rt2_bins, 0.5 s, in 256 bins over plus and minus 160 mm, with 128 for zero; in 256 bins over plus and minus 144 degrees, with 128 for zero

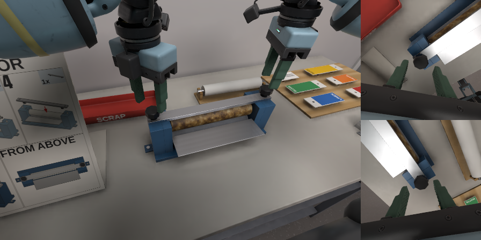R 501 -344 170, 1 0 -100, 94 -35 1, 50. L 498 -43 165, -1 0 -100, -77 -64 0, 50. Base. Head -16 45. Camera 206 -23 391, 68 -20 -70, -28 -96 0

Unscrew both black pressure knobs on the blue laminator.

0 128 127 108 128 128 128 139 129 127 111 127 128 128 139 128 128 128 128 128
